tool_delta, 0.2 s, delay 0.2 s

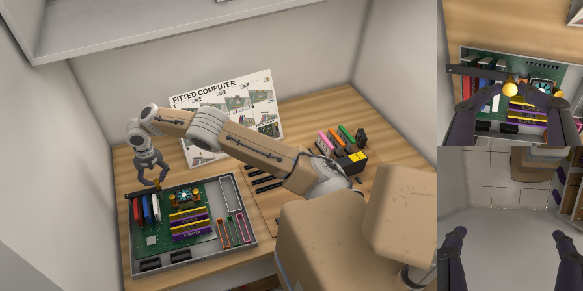R 700 626 68, 0 100 0, -29 0 96, 126, tips 0 -74 146, 0 74 147. L -294 869 662, 0 100 0, 91 0 42, 18, tips 0 18 146, 0 -17 147. Base. Camera 1006, -6 73 68, 100 9 0

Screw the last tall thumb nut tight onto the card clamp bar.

R500500500500500500500 L500500500500500500510t500505500i500494500
